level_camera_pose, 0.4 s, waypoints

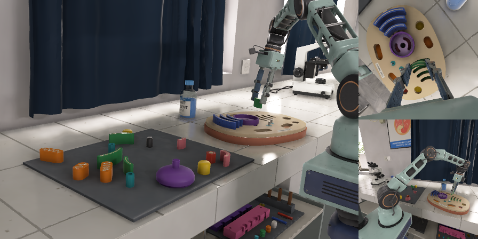R 333 275 1465, -19 98 -9, -41 1 91, 47. Base. Camera 400, 1 25 97, 100 -5 0
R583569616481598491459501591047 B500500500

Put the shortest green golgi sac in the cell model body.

R599575626483598489447500585037
